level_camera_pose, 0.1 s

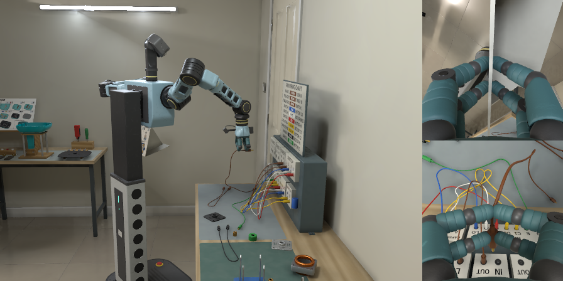R 155 429 1749, 5 100 1, -9 0 100, 0, tips 19 -5 109, 19 7 109, -19 9 108, -19 -10 108. L -470 353 2550, -20 97 -15, 78 25 58, 0, tips 19 4 129, 19 -9 129, -19 -9 130, -19 3 129. Base. Camera 713, 0 21 98, 100 -1 0
R539607687505600501491500600000t500500500i500500500m500500500r500500500 L382588888480597485578525558000t500500500i500500500m500500500r500500500 B500500500

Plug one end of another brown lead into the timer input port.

R553618693505600500495501600000t500506495i500490492m500492494r500508494 L383588888480597485577525558000t499482490i500533475m500538469r501466473
